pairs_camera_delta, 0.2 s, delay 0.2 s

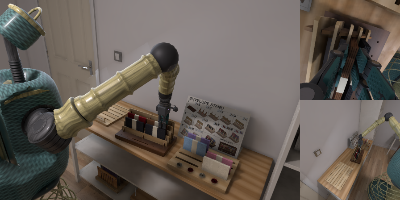R 85 158 1457, -3 89 46, -49 39 -78, 18. Base. Camera 1744, 3 -89 -45

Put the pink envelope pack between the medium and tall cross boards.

position x=+0 y=-8 z=-4 grip=+5 | base forward=+0 left=+0 turn_left=+0.0
